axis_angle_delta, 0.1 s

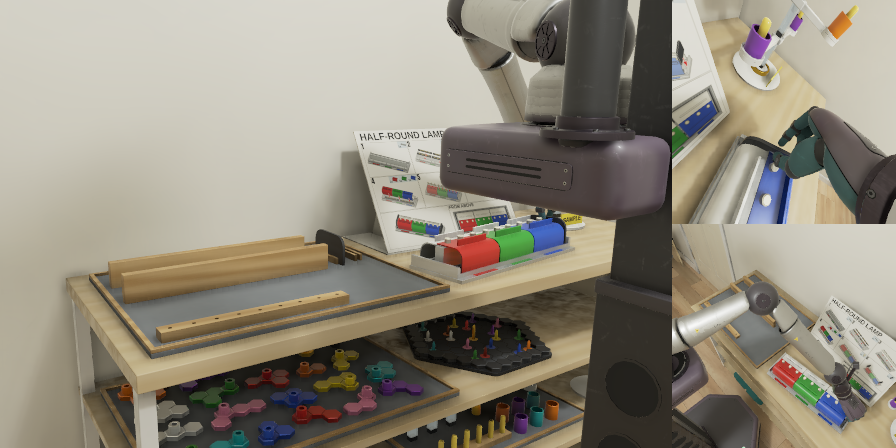R 477 -504 76, -1 -2 -100, 2 -100 2, 4, tips 16 33 123, 16 59 125, 7 45 62, -10 43 56, -22 42 51. Base. Camera -440 708 369, 81 -54 -22, -55 -83 1

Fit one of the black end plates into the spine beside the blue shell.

position: 0.0 0.0 1.1; gripper: 0.5; thumb: 0.0 -0.1 0.0; index: 0.0 0.1 0.0; middle: 0.0 0.0 0.0; ring: 0.0 -0.1 0.0; little: 0.1 -0.1 0.1
base: 0.0 0.0 0.0
